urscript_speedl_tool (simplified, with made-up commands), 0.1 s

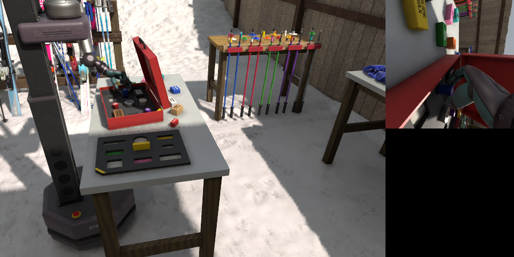R -357 637 1412, 46 72 -51, 75 -1 66, 24, tips 15 26 124, 23 65 125, 6 66 125, -10 43 56, -22 42 51. Base. Camera 1471, 1 52 85, 100 -3 0

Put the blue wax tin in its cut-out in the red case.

speedl(in_tool([0.026, -0.002, 0.041, 0.00, 0.00, 0.00]), a=5)
rq_move(233)
set_thumb([0.000, 0.000, 0.000])
set_index([0.000, 0.000, 0.000])
set_middle([0.000, 0.000, 0.000])
set_ring([0.000, 0.000, 0.000])
set_little([0.000, 0.000, 0.000])
set_base([0.000, 0.000, 0.00])
